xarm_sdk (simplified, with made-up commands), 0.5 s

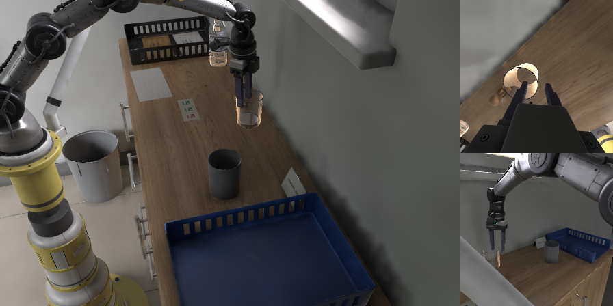R 389 442 102, 1 7 -100, 0 -100 -7, 37. Camera 847 -450 715, -38 68 -63, 87 49 0
arm.set_servo_cartesian([389.2, 441.9, 102.0, -176.1, -0.8, -0.1])
arm.set_gripper_position(393)

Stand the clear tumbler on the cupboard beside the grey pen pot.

arm.set_servo_cartesian([389.3, 442.5, 65.6, -176.9, -0.3, -0.1])
arm.set_gripper_position(276)
